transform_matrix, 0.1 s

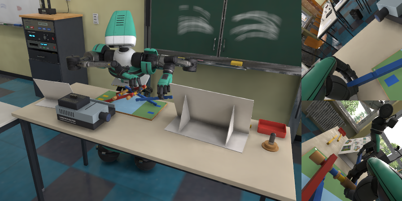R 454 232 102, 28 34 -90, 13 91 38, 16, tips 15 29 124, 24 60 126, 6 60 125, -10 42 56, -22 41 51. L 536 422 127, 1 6 -100, -99 10 -1, 9, tips 14 -35 125, 24 -58 126, 6 -59 124, -10 -43 55, -22 -42 51. Base. Camera 1822 748 715, -87 -27 -42, -30 95 2
right matrix: -0.952 0.128 0.279 0.454 0.221 0.915 0.338 0.232 -0.212 0.383 -0.899 0.102; gripper: 0.016; thumb: 0.015 0.029 0.124; index: 0.024 0.060 0.126; middle: 0.006 0.060 0.125; ring: -0.010 0.042 0.056; little: -0.022 0.041 0.051
left matrix: -0.101 -0.995 0.014 0.536 -0.993 0.102 0.057 0.422 -0.058 -0.008 -0.998 0.127; gripper: 0.009; thumb: 0.014 -0.035 0.125; index: 0.024 -0.058 0.126; middle: 0.006 -0.059 0.124; ring: -0.010 -0.043 0.055; little: -0.022 -0.042 0.051
base: 0.000 0.000 0.000

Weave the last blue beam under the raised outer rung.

right matrix: -0.952 0.128 0.279 0.454 0.222 0.915 0.338 0.231 -0.212 0.383 -0.899 0.102; gripper: 0.001; thumb: 0.018 0.051 0.117; index: 0.022 0.049 0.122; middle: 0.005 0.050 0.121; ring: -0.011 0.043 0.056; little: -0.021 0.041 0.051
left matrix: -0.089 -0.996 0.009 0.533 -0.995 0.088 -0.054 0.405 0.053 -0.014 -0.999 0.108; gripper: 0.000; thumb: 0.018 -0.057 0.117; index: 0.021 -0.045 0.121; middle: 0.005 -0.051 0.121; ring: -0.011 -0.043 0.056; little: -0.022 -0.042 0.050
